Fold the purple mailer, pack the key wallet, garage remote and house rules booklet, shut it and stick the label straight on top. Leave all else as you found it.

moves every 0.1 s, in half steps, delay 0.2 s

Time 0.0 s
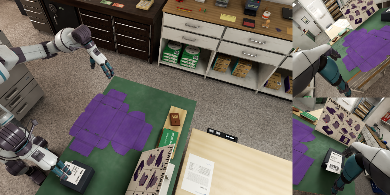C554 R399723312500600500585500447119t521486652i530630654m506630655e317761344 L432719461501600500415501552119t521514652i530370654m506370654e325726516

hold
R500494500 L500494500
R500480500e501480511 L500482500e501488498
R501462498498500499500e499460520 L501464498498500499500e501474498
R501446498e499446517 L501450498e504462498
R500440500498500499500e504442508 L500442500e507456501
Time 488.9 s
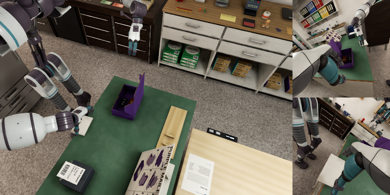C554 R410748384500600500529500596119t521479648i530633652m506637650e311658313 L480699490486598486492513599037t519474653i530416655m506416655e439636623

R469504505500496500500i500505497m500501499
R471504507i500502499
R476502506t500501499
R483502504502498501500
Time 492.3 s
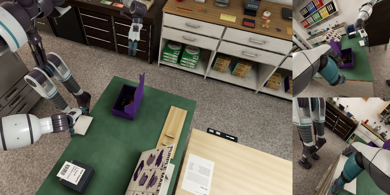C554 R401756387500600500525500597119t521487652i530629654m505629654e307656314 L480699490486598486492513599037t519474653i530416655m506416655e439636623

hold
R507484495
R518466491
R539454488e517494496
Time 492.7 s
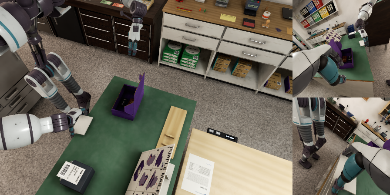C554 R401756387500600500525500597119t521487652i530629654m505628654e307656314 L480699490486598486492513599037t519474653i530416655m506416655e439636623

R556454487e529506496
R572450496
R579448512
R583448531501502498500
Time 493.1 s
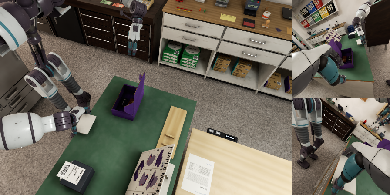C554 R409747384500600500525500597119t521486652i530629654m505628654e310656313 L480699490486598486492513599037t519474653i530416655m506416655e439636623

R586452544
R586460557500502497500
R586470565
R586478568500502500500e601550520
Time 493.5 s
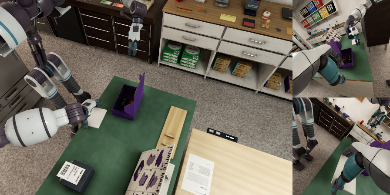C554 R427737391501600501526499597119t521486652i530629654m505628654e323664314 L480699489486598486492513599037t519474653i530416655m506416655e439636623

R588486567500502500500e603544524
R586492568498502499500
R585496570498502499500
R584498571500502500500
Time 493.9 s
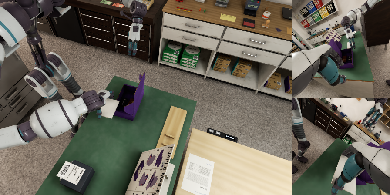C554 R445733405500600500527499596119t521486652i530629654m505628654e344675318 L481699489486598486492513599037t519474653i530416655m506416655e439636623

R585500570500502500500
R584500568
R575502563
R547502540
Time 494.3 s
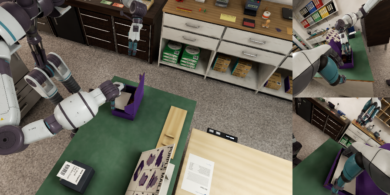C554 R460732418500600500529500596119t521486652i530629654m505628654e365684327 L480699490486598486492513599037t519474653i530416655m506416655e439636623

hold
hold
hold
hold
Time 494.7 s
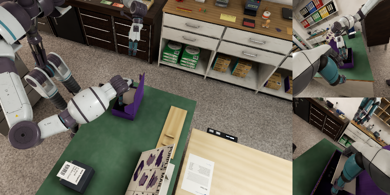C554 R471733427500600500529500596119t521486652i530629654m505628654e377687334 L481699490486598486492513599037t519474653i530416655m506416655e439636623

R506532500500502500500e499506502
R511564499
R508578499
R504568498
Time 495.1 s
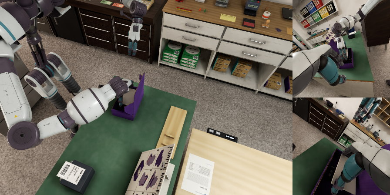C554 R471737426500600500530500595119t521486652i530629654m505628654e377688334 L480699490486598486492513599037t519474653i530416655m506416655e439636623

R498552499
R497534500
R500516500
R500506500
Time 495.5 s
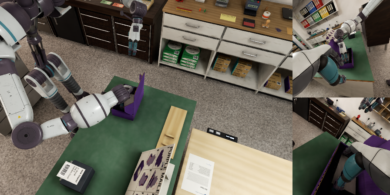C554 R472750426500600500530500595119t521486652i530629654m505628654e376693337 L480699489486598486492513599037t519474653i530416655m506416655e439636623

hold
hold
Rt500516504i500490503m501494501
Rt500505501i500497501m500498500
Rt500499500i500500499m500501500
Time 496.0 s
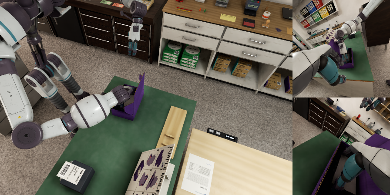C554 R472751426500600500530500595119t521486652i530629654m505628654e375694337 L480699490486598486492513599037t519474653i530416655m506416655e439636623

Ri500500499
Ri500501499m500501500
Rt501500500i500502499m500501500
Rt500498499i500504498m500503499
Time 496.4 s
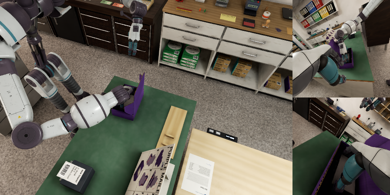C554 R472751426500600500530500595119t521484651i530630653m506629654e375694337 L480699490486598486492513599037t519474653i530416655m506416655e439636623

Rt500492496i500507496m500507496
Ri500506497m500506497
Rt500497498
Rt500501500i500500501
hold
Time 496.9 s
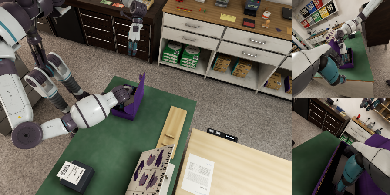C554 R472751426500600500530500595119t521479648i530636649m506635651e375694337 L480699490486598486492513599037t519474653i530416655m506416655e439636623

R500496500i500498501
R500474500t500501500
R500450500
R500436500
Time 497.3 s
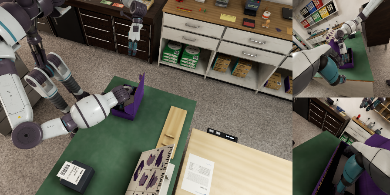C554 R472751426500600500530500595119t521479648i530637650m506636651e375694337 L480699490486598486492513599037t519474653i530416655m506416655e439636623

R496438502
R496438502e509472487
R496436502e509470487
R488438498
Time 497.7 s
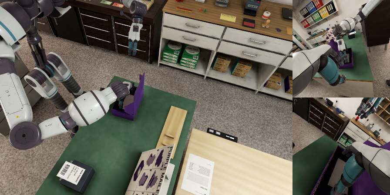C554 R472739426500600500530500595119t521480648i530635650m506636651e376690335 L480699490486598486492513599037t519474653i530416655m506416655e439636623

R475442495
R456440487
R439434482
R432432479
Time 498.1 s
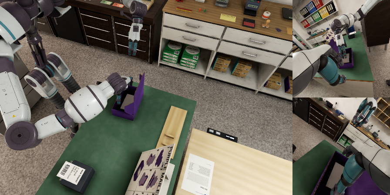C554 R470728426500600500530500595119t521480648i530635650m506636651e376684332 L481699490486598486492513599037t519474653i530416655m506416655e439636623

R436436480
R458460488
hold
R500500500
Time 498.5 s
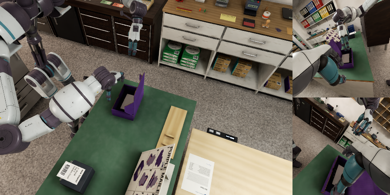C554 R456713422501600500530500595119t521480648i530635650m506636651e367677324 L480699489486598486492513599037t519474653i530416655m506416655e439636623

hold
hold
hold
hold
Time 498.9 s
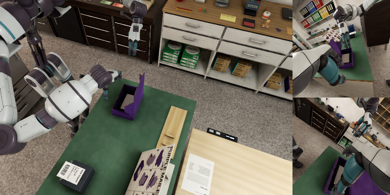C554 R454711421500600500530500595119t521480648i530635650m506636651e366676323 L481699490486598486492513599037t519474653i530416655m506416655e439636623

R498500499 L498500499
hold
hold
hold
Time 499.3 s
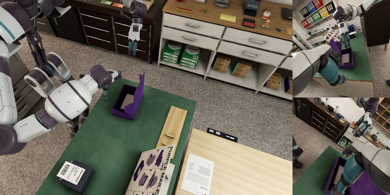C554 R454711421500600500530500595119t521480648i530635650m506636651e366676323 L480699489486598486492513599037t519474653i530416655m506416655e439636623

Li500499500
Lt519494501i500487501m500494502
Lt551469492i502459498m499466505
Lt566444474i505430483m499426495
Lt550426453i506428471m500410475
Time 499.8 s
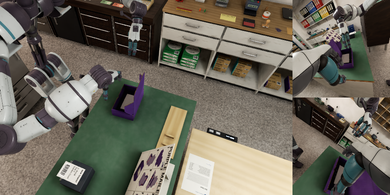C554 R454711421500600500530500595119t521480648i530635650m506636651e365676323 L480699489486598486492513599038t522473653i530414655m506415655e439636623

Lt506423444i505450471m501436473
Lt486447458i503476480m501470480
Lt487476480i501494495m501488489
L500500500t494498499i496512511m500503502
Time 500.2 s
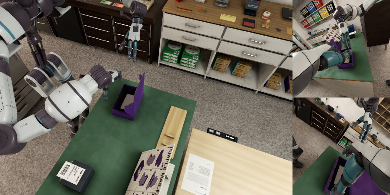C554 R454711421500600500530500595119t521480648i530635650m506636651e365676323 L480699489486598486492513599049t592399611i536334631m505325639e439636623

Lt498517512i489549531m499548522
Lt488534517i489587532m500608508
Lt474549512i494595516m502617464
Lt459556496i499564502m503579440
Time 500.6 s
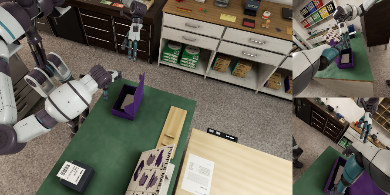C554 R454711421500600500530500595119t521480648i530635650m506636651e365676323 L480699489486598486492513599023t575378596i532342638m506328640e439636623

Lt468539494i500528496
Lt480523496
Lt491506497i500503499m501501495
R501498496500502500500t500501501i500499501m500498501 L503502497500498500500t496503497i501506499
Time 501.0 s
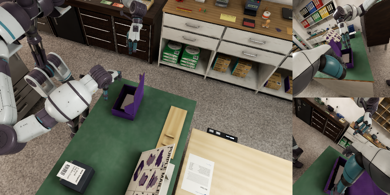C554 R454711421500600500530500595119t521480648i530635650m506636651e365676323 L480699489486598486492513599000t540438605i525432656m508445598e439636623

R503488471503514500500t500504503i500496503m500495503 L512508486503490503500m500500499
R507476443504528498500t500508504i500492504m500491503 L522514474506482505500i501506499
R511470425505536497500t500510504i500489504m500489502 L528518464508478506500
R515472421505538497500t500512503i500488502m500489501e438464471 L530518462509478505500i500501500
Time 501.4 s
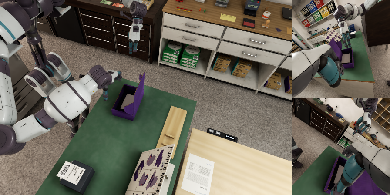C554 R454710419500600500533500594119t521481649i530635651m506635652e364675322 L481700489486598486489513599000t530445601i526438654m509446593e440636622

R521480426507538498500t500511501i500491500m500490500 L531520463508476506500
R525484430505538497500t500509500i500493499m500490500 L531520466508474506500
R536492433504538495500t500508499i500493499m500489500 L534522466506474508500
R543496434504538495500t500509500i500492500m500489500 L534522463506474508500
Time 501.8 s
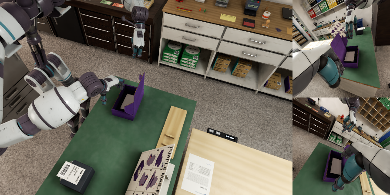C554 R457705404502600504557495582106t522494654i530619655m506621654e351669317 L487704481483598489472506596000t529446600i526440654m508446593e448637616

R550508438504536495500t500510500i500490500m500489500 L536524460505472510500e535502464
R559516443502536494500t500511500i500489500m500489500 L536524457502470510500e536502457
R566526456502532494500t500512500i500489500m500495500 L536522457502470510500
R569532474501528493500t500509500i500496500m500495500 L532522456501468511500
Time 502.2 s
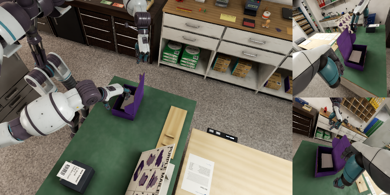C554 R466704390506600507577491564083t522505653i530610655m506608654e346667315 L494708473477597489454499589000t529446600i526440654m508446593e456639608

R562536498500520494500t500504500i500496500m500496500 L523520457500468513500
R552532513498512496500t500503500 L515516458498470512500
R532520514t500503500i500495500m500499500 L506508474498482506500
Rt500499500i500499500m500499500 L501502490
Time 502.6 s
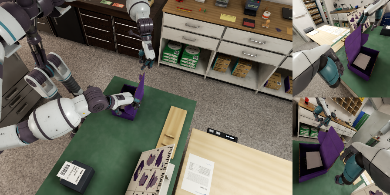C554 R479710384510599507588488547064t522516653i530601655m506600654e350672318 L500713464471594484436493577000t529446600i526440654m508446593e462640600

Rt500502500i500498500m500499500
Rt500499500i500501500
hold
hold
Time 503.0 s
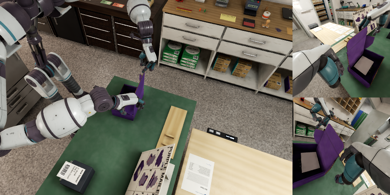C554 R484712386511599506588487545060t522517653i530598655m506598654e354675319 L501713460470593481431492572000t529446600i526440654m508446593e464641597

R503502500 L503504500
hold
R502500501 L502502501
hold
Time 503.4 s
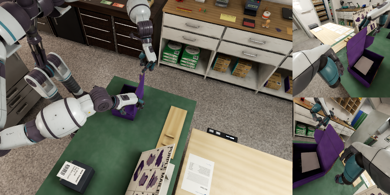C554 R484712386512599506588487545060t522517653i530598655m506598654e354675319 L501714460470593481431492572000t529446600i526440654m508446593e464642597

hold
hold
R503498521500494500500 L494500482499488504500
R506496542501486498500 L489500467495476509500
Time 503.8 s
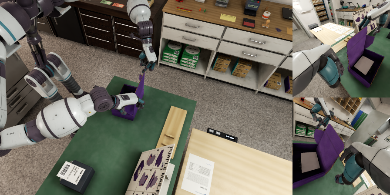C554 R484712386512599506588487545060t522517653i530598655m506598654e354675320 L502714461470593481431492572000t529446600i526440654m508446593e464642597

R504498548501484496500 L484502466492472512500
R501500543501486496500 L484504473492474512500e504508493
R498500540502488494500 L480504478492474509500e501508496
R496500539502488494500 L480502478492476509500
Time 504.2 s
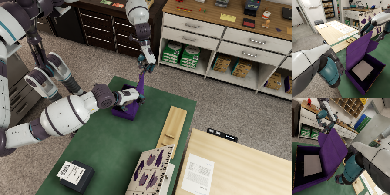C554 R485712392512599507585486551060t522517653i530598655m506598654e357676321 L500714455467591474422490562000t529446600i526440654m508446593e465643595

R499502536501490496500t500501500 L481504476492478509500
R500502534501490496500 L485504477495482506500
R488506524503492487500e480504496 L479512488496488505500
R469514515507494480500t501503500 L472520499499492504500
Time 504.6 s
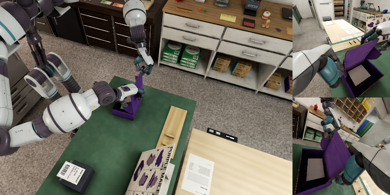C554 R484712401516598509579482559062t521516653i530598655m506598654e359678323 L495715450466586463413486547000t529446600i526440654m508446593e465646594

R455520509508494475500t501504500 L464524509500494506500
R455522509508492475500 L464524509502496504500
R458524509508490475500t502504500 L467528508502496504500
R461528509509488477500 L469534508
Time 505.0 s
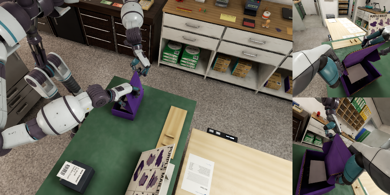C554 R479714405528595514572469562061t520516653i530598655m506598654e351680321 L490719450466585460411483542000t529446600i526440654m508446593e465649595

R459534508509486477500 L472538508503498503500e496510502
R461538506511482478500t502503500 L475538508503500503500
R465540504510480479500i501499500 L476538506503500503500
R472542502507478482500e463538516 L479540506503500503500
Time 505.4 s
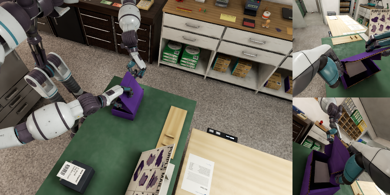C554 R471720407542588523559454566060t521518653i529599655m506598654e338680319 L484725451465585460410481539000t529446600i526441654m508446593e463652596

R475542505506478484500i501498500e465560528 L483538504503500503500
R477538499506478487500e469564534 L490534515503500503500
R482528487504480493500i500497500e477552530 L501526533
R488518487503486497500e486532520 L507516535502500501500
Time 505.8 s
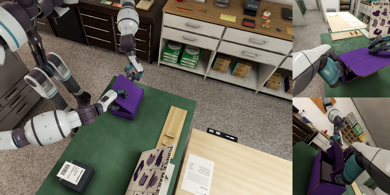C554 R465727408549580534542444571060t522518653i530600655m506598654e329685322 L480734453463585462411478539000t529446600i526440654m508446593e462655596

Rt500501500 L503508521
Rt500499500i500496499 L500502506
R500504497t499498500
hold
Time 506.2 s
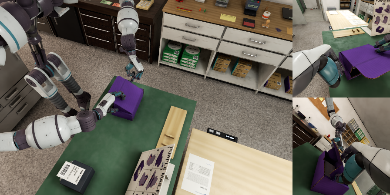C554 R463730407548578539535442573058t522520653i530599655m506598654e326692326 L480736458463585463411478539000t529446600i526440654m508446593e460655599

Ri501496500 L504484495508504496500
L509458489521512491500
L511440481529518488500
L509442474529520488500e549454439
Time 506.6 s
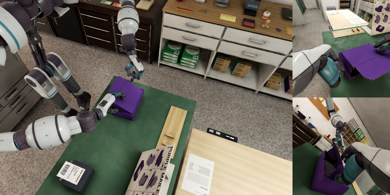C554 R463730407548579539535442573059t521518653i530599654m506598654e326692326 L481734458463587467411477540000t529446600i526440654m508446593e460654599

Ri500497500 L503454466527520489500
L497468458525520489500
L493484465518514491500
hold
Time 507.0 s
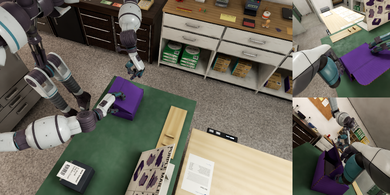C554 R463730406548579539535442573059t521518653i530598654m506598654e326692326 L482724453468594489415476547000t529446600i526440654m508446593e469646588

L500498497
hold
hold
Ri500498500
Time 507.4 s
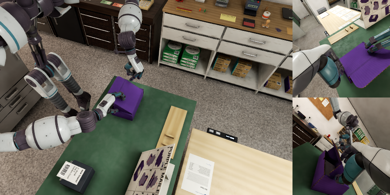C554 R463730406548579539535442573059t521518653i530598654m506598654e326692326 L482723450470595495416476549000t529446600i526440654m508446593e474645581

hold
L500500497
L498500499
hold
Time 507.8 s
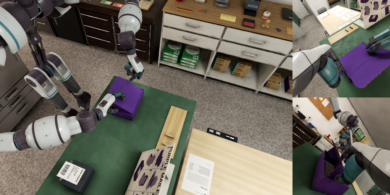C554 R463730406548579539535442573059t521518653i530597655m506598654e326692326 L482723450470595495416476549000t529446600i526440654m508446593e474645580

Ri500499500
hold
R500500500 L498500496500502500500
R500498500 L491502482503504500500
L487504468507508498500
R498498499 L484508466508508496500
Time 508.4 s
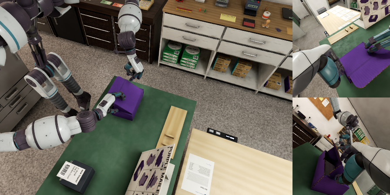C554 R463730406548579539535442573059t521518653i530597655m506598654e326692326 L481723450470595495417476550000t529446600i526440654m508446593e474645580

R500492494500502500500 L485510474507508495500
R506474481i499500500 L489508485507510495500
R512452468i500501500 L495502496508512496500
R524436463497498503500 L498500499508512496500
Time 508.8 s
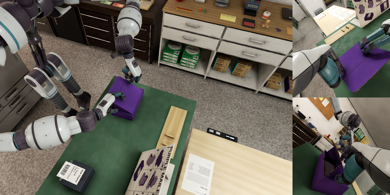C554 R463729406548579539536442573059t521518653i530597655m506598654e326692326 L478724444472596502419475553000t529446600i526440654m508446593e478646572

R532436469496498507500 L500502497508510496500e508486481
R537450481489498517500 L500502497507508495500
R536468491482502524500 L501502498507508495500i500501500
R534480500477508527500 L500500500505508497500
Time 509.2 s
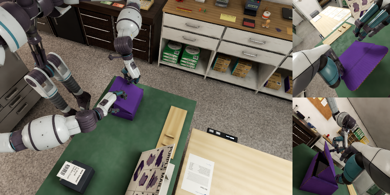C554 R467718399546580538536444574059t521518653i530598655m506598654e329686322 L478724443475596509423475558000t529446600i526440654m508446593e479644568

R529492509477514527500 L498500499504508498500
R527498515476518525500e562466492 L498500499504506498500
R524502518478520523500e562474498 L498500499503504497500
R524504518479520522500 L500500500503504497500
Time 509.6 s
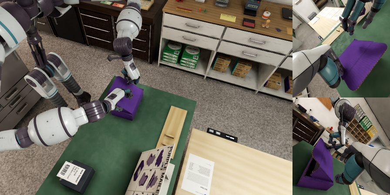C554 R473714398531592523549463579059t521518653i530598655m506598654e343677319 L478724443478597514425474561000t529446600i526440654m508446593e480643565

R523506519481522523500 L500500500501504498500
R523506519481524523500 L500500500503504500500
R523508522483524523500 L500500500503504500500
R523510522483526523500 L500502500501504498500
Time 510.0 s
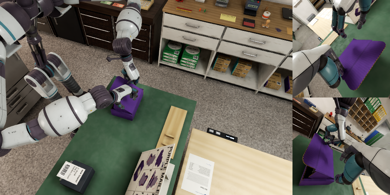C554 R478716401517598505565484574059t521518653i530598655m506598654e357674320 L478724443480597517427474563000t529446600i526440654m508446593e481642564

R522512521485526524500 L500502500501504498500
R522512521485526524500 L500500500503504497500
R523512519485524524500 L498502499504504498500
R523514519486524525500 L498502499503504500500
